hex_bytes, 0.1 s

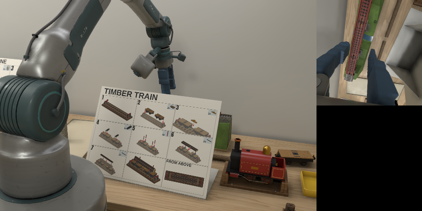R 37 408 1302, 13 99 3, -32 7 -94, 51. Base. Camera 1439, 0 33 94, 100 -1 0

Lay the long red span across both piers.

7F98A673F85E7E280C6FE800800800
